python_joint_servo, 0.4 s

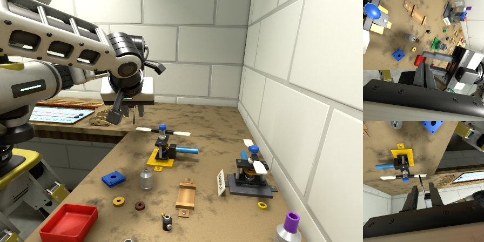R joints 131 36 -125 104 -18 49 114, 400 -18 1049, -12 70 -70, -98 -17 0, 27. L joints 102 44 -80 117 110 -58 -95, 389 5 1069, 13 -69 -71, 12 -70 71, 2. Torso joints 346. Base. Camera 553 -536 1210, -5 94 -33, 100 6 3
right.servo_j([2.291, 0.621, -2.182, 1.815, -0.306, 0.858, 1.982])
right.gripper.move(0.027)
left.servo_j([1.778, 0.771, -1.394, 2.037, 1.920, -1.004, -1.666])
left.gripper.move(0.002)
torso.move(0.346)
base.move(0.000, 0.000, 0.000)

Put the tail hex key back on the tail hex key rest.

right.servo_j([2.290, 0.621, -2.182, 1.812, -0.306, 0.861, 1.980])
right.gripper.move(0.000)
left.gripper.move(0.000)
